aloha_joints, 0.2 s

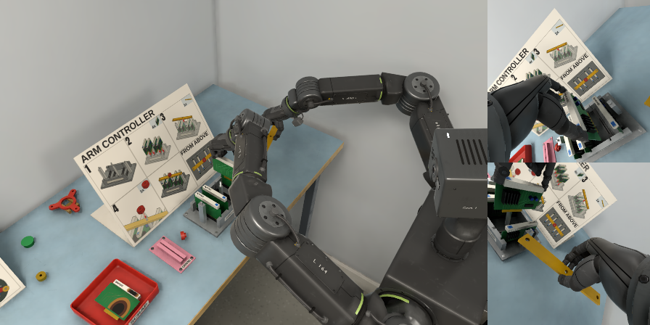R joints 121 48 -116 92 -87 53 -152, 607 -219 1003, 0 0 -100, 96 29 0, 15, tips 13 24 104, 20 52 105, 5 52 105, -9 36 47, -17 33 44. L joints 113 4 -106 64 85 -69 63, 640 -37 1025, -1 0 -100, -100 0 1, 56, tips 12 7 104, 13 -87 104, 6 -37 53, -9 -36 47, -18 -35 42. Torso joints 622. Base. Camera 119 593 1818, 42 -58 -70, -81 -59 1
[1.980, 0.074, -1.845, 1.118, 1.480, -1.208, 1.093, 0.70, 0.012, 0.007, 0.104, 0.013, -0.087, 0.104, 0.006, -0.037, 0.053, -0.009, -0.036, 0.047, -0.018, -0.035, 0.042, 2.106, 0.836, -2.025, 1.611, -1.521, 0.928, -2.645, 0.19, 0.013, 0.024, 0.104, 0.020, 0.052, 0.105, 0.005, 0.052, 0.105, -0.009, 0.036, 0.047, -0.017, 0.033, 0.044, 0.622, 0.000, 0.000, 0.000]

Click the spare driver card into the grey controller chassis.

[1.975, 0.078, -1.849, 1.130, 1.472, -1.200, 1.105, 0.51, 0.012, -0.013, 0.106, 0.013, -0.070, 0.108, 0.006, -0.038, 0.053, -0.009, -0.036, 0.047, -0.018, -0.035, 0.042, 2.107, 0.837, -2.025, 1.612, -1.520, 0.929, -2.645, 0.01, 0.015, 0.037, 0.100, 0.019, 0.045, 0.103, 0.005, 0.047, 0.102, -0.009, 0.036, 0.047, -0.017, 0.034, 0.044, 0.623, 0.000, 0.000, 0.000]
